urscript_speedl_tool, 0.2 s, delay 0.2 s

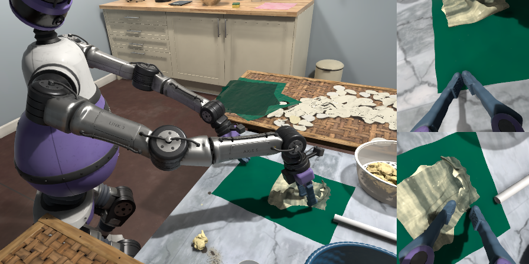R 283 655 669, 34 94 -2, 23 -10 -97, 30. L 126 670 884, 51 79 -34, -55 0 -84, 0. Camera 687, -3 52 85, 100 6 0

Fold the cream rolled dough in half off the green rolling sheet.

speedl(in_tool([-0.001, 0.000, 0.009, 0.00, 0.01, 0.02]), a=5) # right
rq_move(228) # right
speedl(in_tool([0.000, 0.000, 0.000, 0.00, 0.00, 0.00]), a=5) # left
rq_move(255) # left
